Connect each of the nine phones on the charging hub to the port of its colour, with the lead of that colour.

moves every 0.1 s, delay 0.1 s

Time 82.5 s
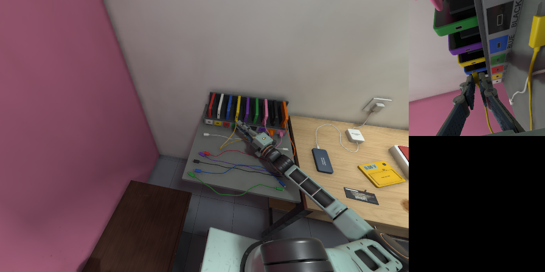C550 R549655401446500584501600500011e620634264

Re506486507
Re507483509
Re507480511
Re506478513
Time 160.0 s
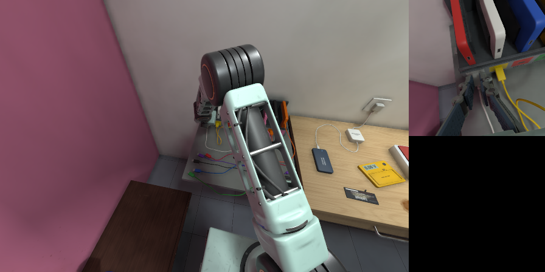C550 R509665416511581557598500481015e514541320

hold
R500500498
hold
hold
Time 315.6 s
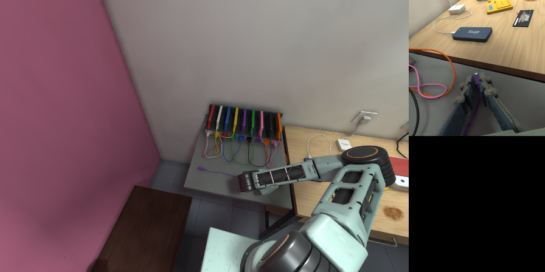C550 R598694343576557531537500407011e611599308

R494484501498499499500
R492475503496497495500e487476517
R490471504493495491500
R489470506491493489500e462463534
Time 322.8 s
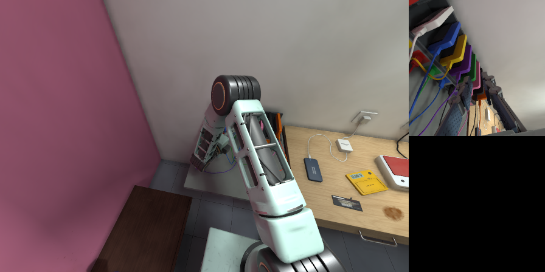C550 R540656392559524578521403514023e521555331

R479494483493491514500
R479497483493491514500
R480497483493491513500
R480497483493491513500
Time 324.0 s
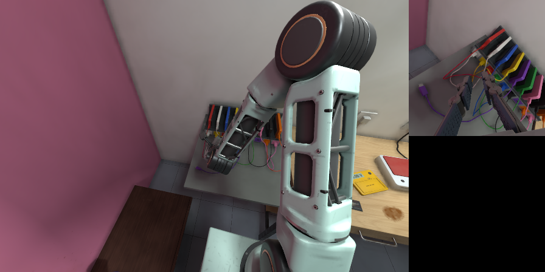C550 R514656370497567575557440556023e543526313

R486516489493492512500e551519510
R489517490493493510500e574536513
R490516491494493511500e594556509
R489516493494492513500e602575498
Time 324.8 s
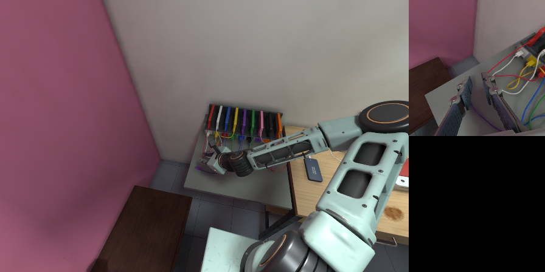C550 R502670361454570554556475579023e602567313

R492527494493491514500e525548481
R496526496493491513500e516540484
R498524498494493511500e510531490
R500521500496495508500
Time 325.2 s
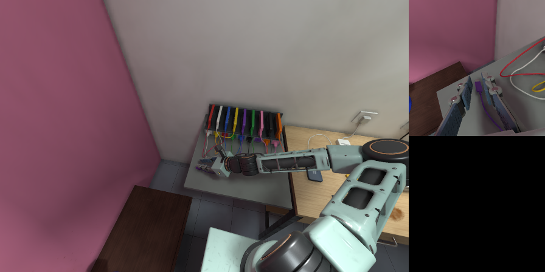C550 R499682359433562539547496588023e614591304

R501517500498497505500
R501509500499498502500
hold
hold
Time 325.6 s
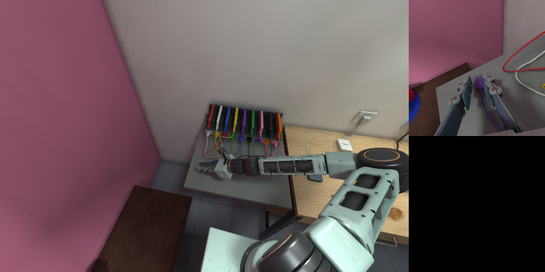C550 R499687359428560536544500590023e615595304

hold
R498508501e500512499
R496515502e498518501
R497517501e498519500
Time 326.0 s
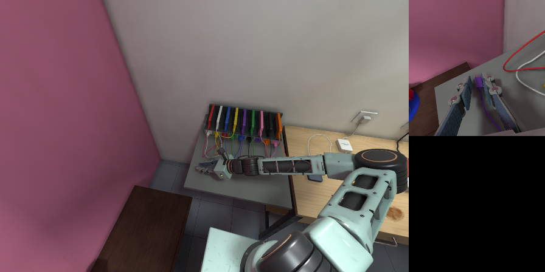C550 R499689360428560536544500590023e615597304

R499514500500499500500e498514500
R500508500
hold
hold
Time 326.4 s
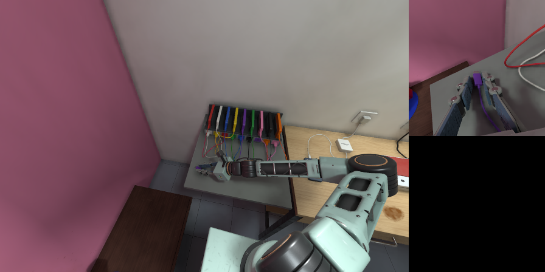C550 R498693360428560535543500590023e614603304

R500502500499500500490
R500502500499500500490
R500502500500500499490
R500502499500500499484
hold
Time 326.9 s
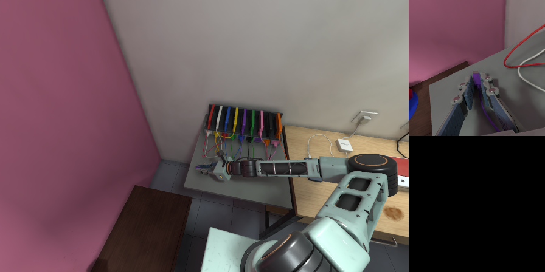C550 R498693360428560535543499590016e614603304

R500502499499500500500
R500501499
hold
R503494499499501500500
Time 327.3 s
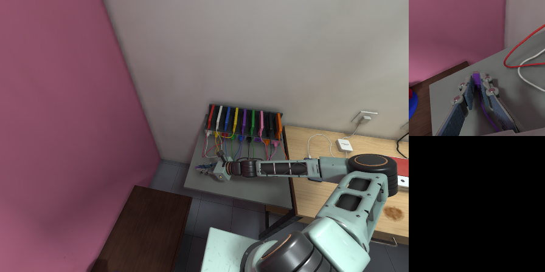C550 R498693360428560535543500590015e614602304

R509484498499502499500e509490489
R516472497499506498500
R520463494498511496500
R524460494497514495500
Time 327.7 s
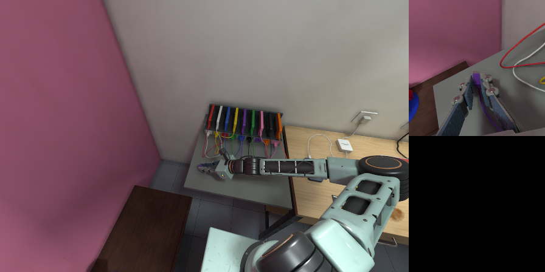C550 R502687359431562538548500588015e618599298

R530461494497516494500
R536465495497517494500
R541472496497518494500
R543479497497518494500
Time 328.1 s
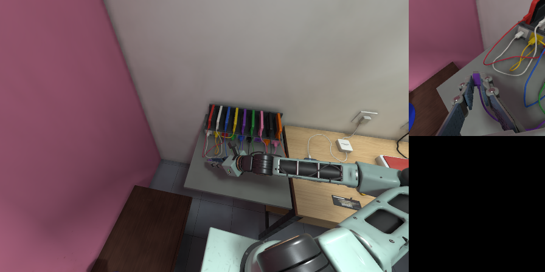C550 R518668356449570550569498572015e626588281

R546483498497518494500
R546486501497517494500
R547488505497517493500
R546491511498518493500
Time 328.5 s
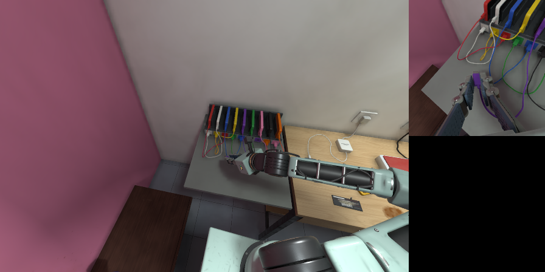C550 R538661356471576558586494551015e628578271

R544495516500517493500
R543499521503516493500
R540503525506516493500
R538506527508515492500
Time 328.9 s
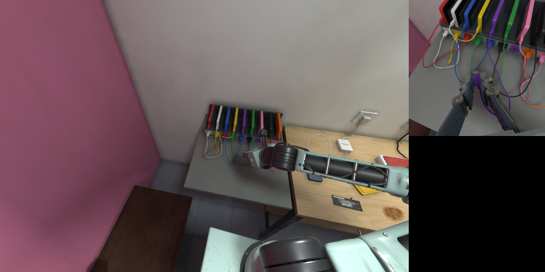C550 R555659362491578562594486531015e628577270

R537508529509515491500
R534517528509515491500
R528528527509515491500
R517532521508512493500e486516541
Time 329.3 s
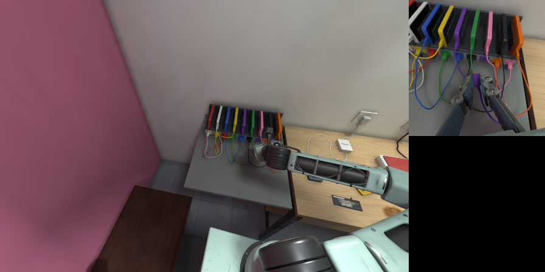C550 R573665375519568571595470503015e627593279

R505528512505508495500e473465559
R500521507503505496500e453429574
R502515508502505497500e444436568
R503512509502506498500e454470548
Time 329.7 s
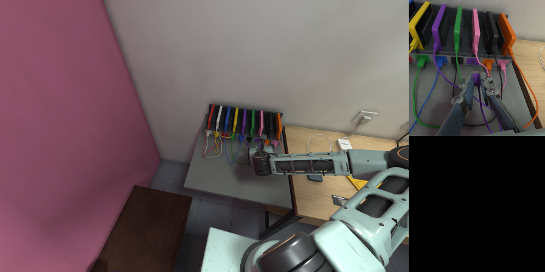C550 R576676381531559574593463490015e610573306

R502515508502506498500e470499532
R503521515502504498500e478513525
R504525524501503499500e482520521
R505518526501502499500e490516513
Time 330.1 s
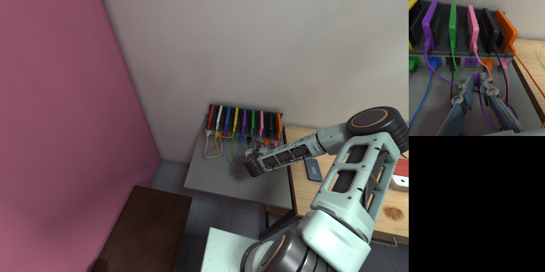C550 R577683385538556573591462483015e601574317

R504509521
R502503511
R500500504
hold
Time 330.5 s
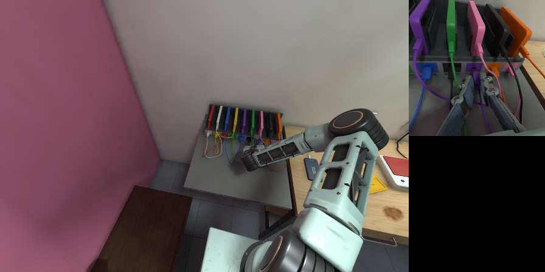C550 R579688394540555573590461481015e597579321

hold
R501500503
R501500506500499500500
R501501506
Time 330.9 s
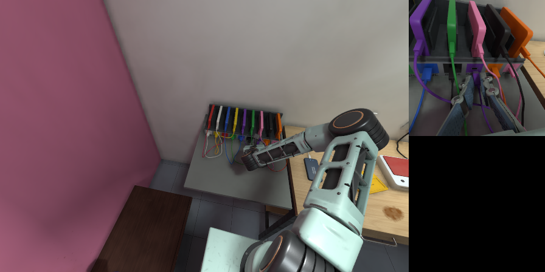C550 R579688395540555573590461481015e597579321

R501500505
R500500504
R501499504
R502499507501499500500
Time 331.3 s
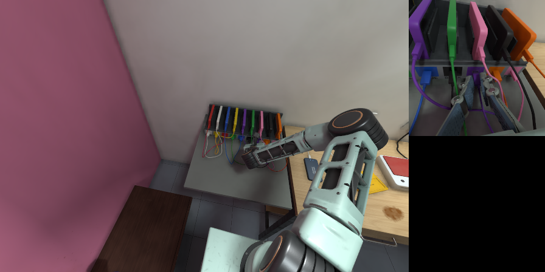C550 R579688397539556573590461482015e597579321

R502498510
R503498512502499500500
R504497515
R504496515503499499500e496500503
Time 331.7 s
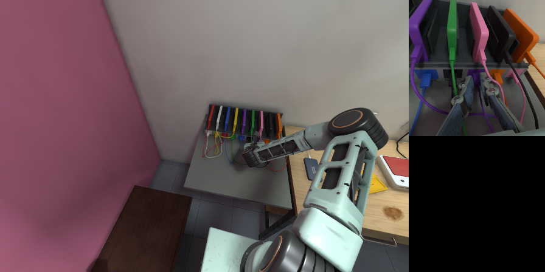C550 R580688400538556574591462482015e597578321

R505496517504499499500e493498505
R504496516e493499505
R503497511503500499500e496500503
R502497506502500499500e499501501
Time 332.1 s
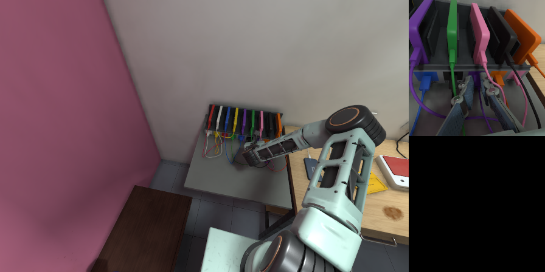C550 R580688401538556574591462482015e595577323

R501498502501500499500e500500500
R500499500e500500500
R500499498500500499500e500501500
hold
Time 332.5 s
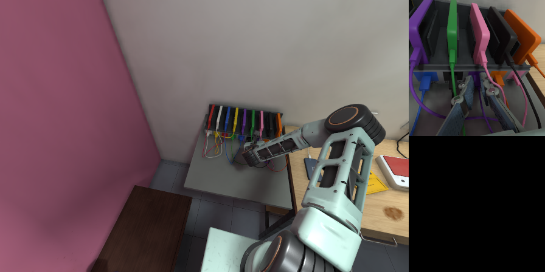C550 R580688400538555574590461482015e595577322

hold
hold
R500500499500500500510
R500499499500500500507
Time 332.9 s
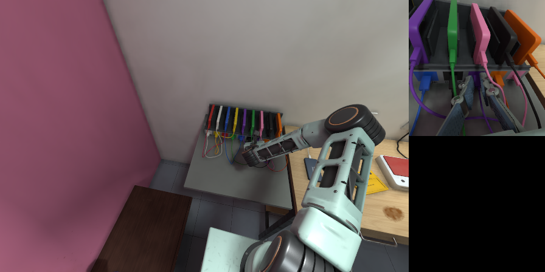C550 R580688400538556574590461482015e595577322

R498495493
R496491486
R494485479
R492480475500500501500
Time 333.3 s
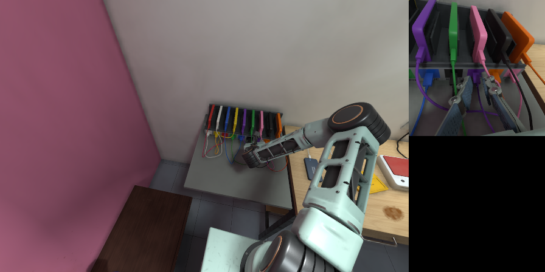C550 R578684394538556574590461482023e596573321

R492471476500501503500
R492462478499501504500
R490457483499501505500
R485460489499501506500
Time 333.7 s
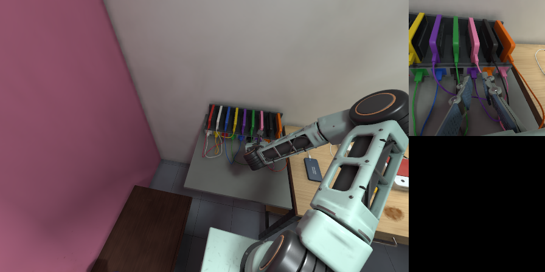C550 R575671385536558573592465482023e597562315

R472474498499501506500
R460489506499500506500
R452500511499500506500
R452504511500501506500
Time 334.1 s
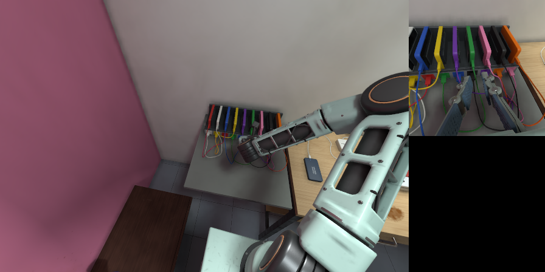C550 R561661385531562572595474482023e593551312

R452505511500501507500
R452505512499500507500
R453505511499500506500
R452505511499500506500
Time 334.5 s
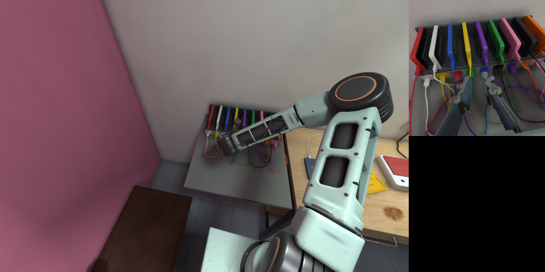C550 R537664391525566571597484481023e581558325

R453505511499501507500
R452505511499501507500
R452505512500500507500
R455508513500500507500
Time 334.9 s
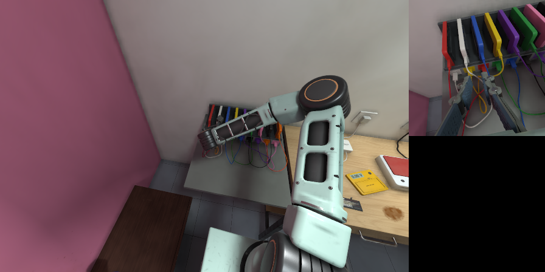C550 R519666396520569570598492479023e573563330

R467518517499500506500e483526513
R480528522499500505500
R494532524
R502529523501499501500
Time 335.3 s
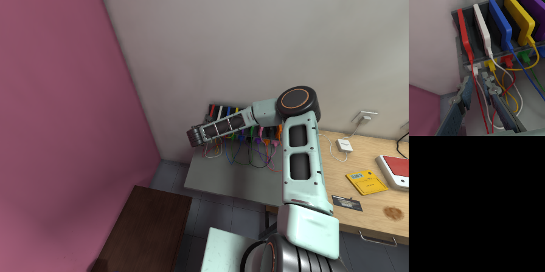C550 R506677405516571568598499478023e563576337

R505521519
R505513515
R503506509
hold
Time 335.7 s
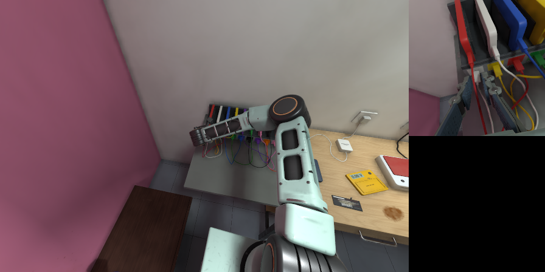C550 R507683412515571569598500479023e562581338

hold
hold
R500500500
R500502502
R500506505
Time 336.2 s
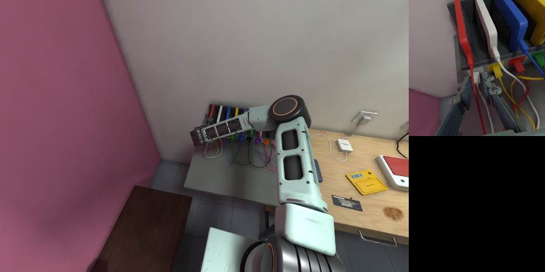C550 R508683412515571569598500479023e562582338

R501509507500499500500
R501508507
R501506505
hold
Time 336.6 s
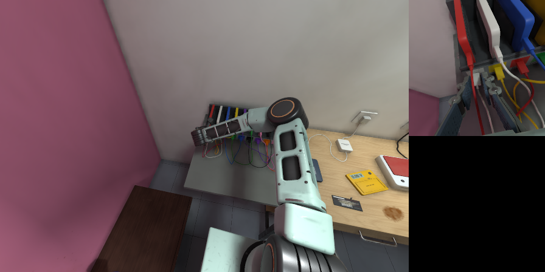C550 R508687415514571569598500480023e561584339

hold
hold
R500500500500500500478
hold
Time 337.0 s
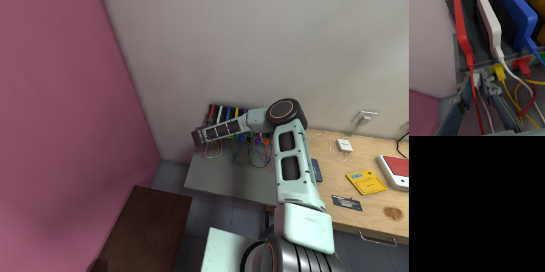C550 R508687415514571569598500480022e561585339

hold
R501500501
R502499504501500500500
R503498507
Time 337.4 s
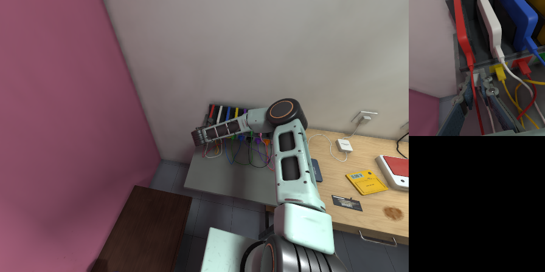C550 R508687415514571569598500480015e562585339

R504497511502500499500
R506497515504500499500
R506496516
hold
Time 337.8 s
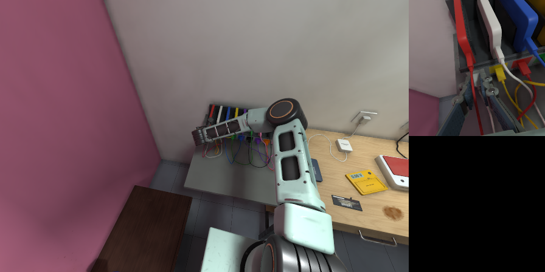C550 R508687416514571569598500481015e562584339

hold
R505498513
R503499509503501499500
R502499505502501500500
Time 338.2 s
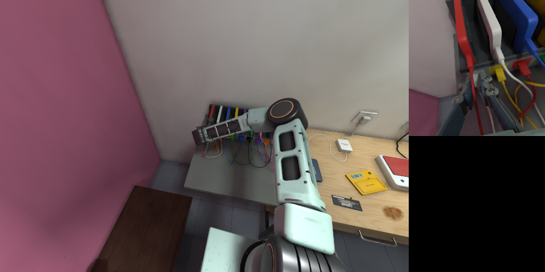C550 R508687416514571569598500480015e561584339

R501500503501500500500
R500501501500500500500
hold
R500501501
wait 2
R500500501500500500510
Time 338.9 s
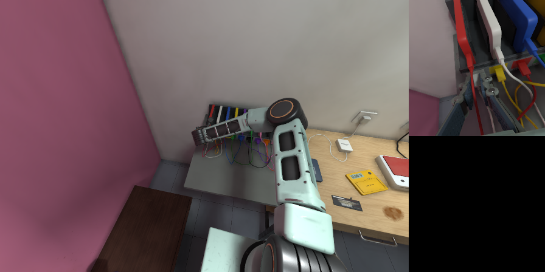C550 R508687416514571569598500480015e561584339

R500499500500500500506
R499494496e504499499
R498488490e505493498
R497480486
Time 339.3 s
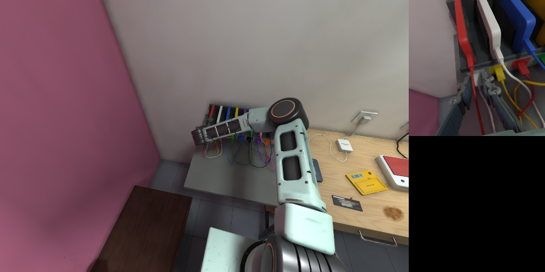C550 R508685414514571569598500480021e562584338

R497474484499500500500
R498469484494500501500
R499466485488501502500
R506467487485501503500e516469487
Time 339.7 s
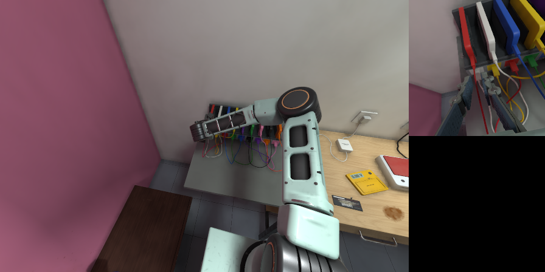C550 R507673407513575565598500480021e565574336

R515470491483500503500e521474485
R524480499483500504500e522485487
R527491508484501504500e519498492
R522503516486500503500e510512500
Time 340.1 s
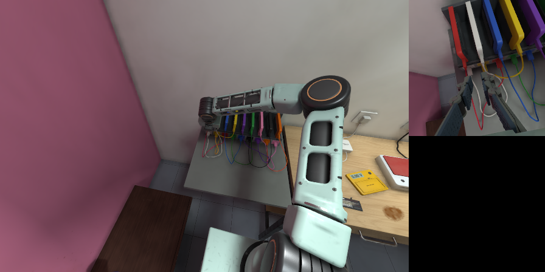C550 R516662406509590543598500479021e575563330

R514510520489500502500e500519506
R507511519494500501500e495519508
R504509516e494512506
R502505508e497506503
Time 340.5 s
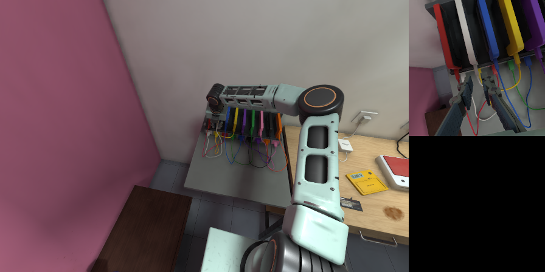C550 R520666413507594533598500480021e574570332

R501502502e500501500
hold
hold
R501507503
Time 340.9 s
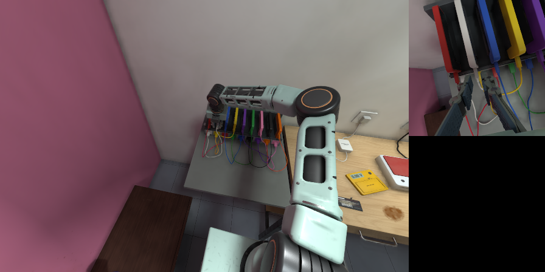C550 R521667414507594533598500480021e573571333

R501514505
R501517503
R501514501
R500508500
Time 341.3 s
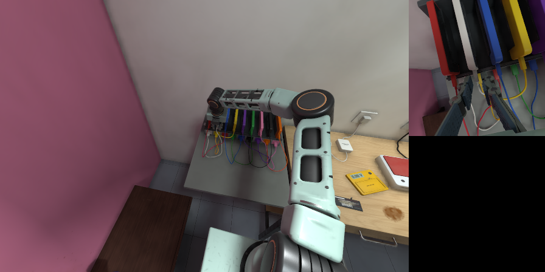C550 R521673415507594533598500480021e572574334

hold
hold
hold
R500500500500500500479
hold
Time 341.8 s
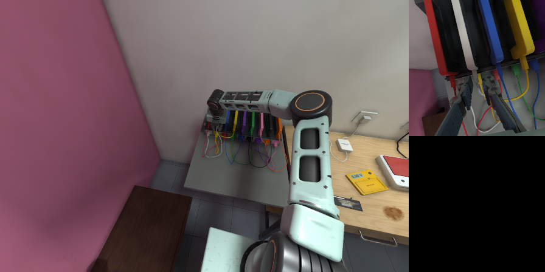C550 R521674415507594533598500480021e572575334

hold
hold
hold
hold
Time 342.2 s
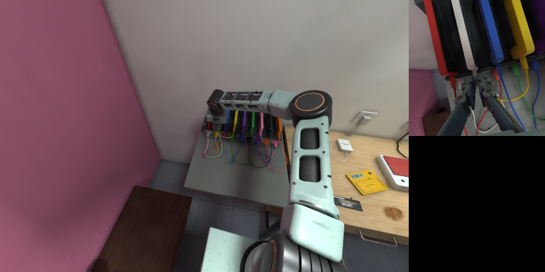C550 R521674415507594533598500480008e572575334

R500500500501500500500
hold
R501499502502500500500
R501499505
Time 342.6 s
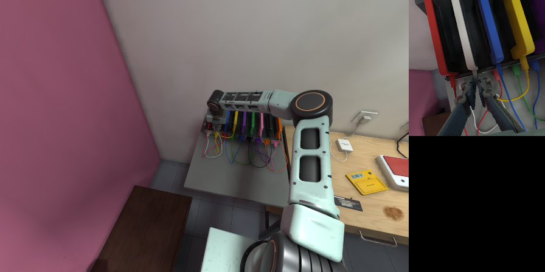C550 R521674416507593535598500479007e573574334

R502499507
R502498508502500499500
R502498508
R502498507502500500500
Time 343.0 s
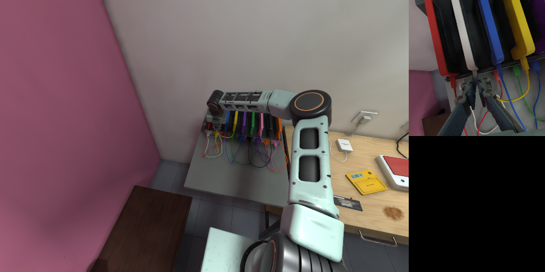C550 R521674416508593535598500479007e572575335

R502498505
R501499503501500500500
R501499502500500500500e502503500
hold
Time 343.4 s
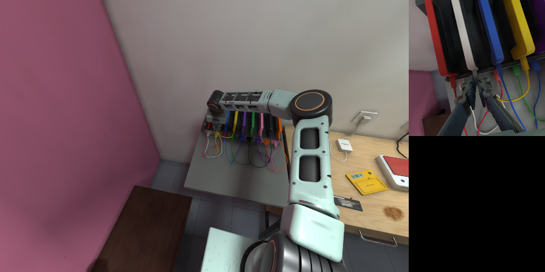C550 R521674416507594535598500479007e572574334

R501500502
hold
hold
R500499501500500500511
R500498501
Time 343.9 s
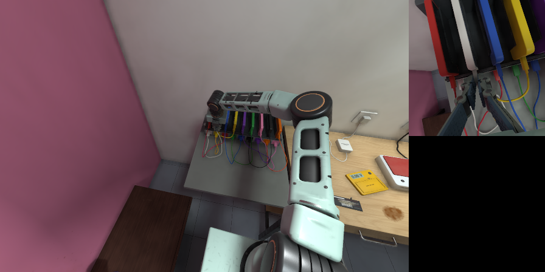C550 R521674416507594535598500479007e573575334

R500488500
R503479499
R516478496
R532484494499500500500e525489486
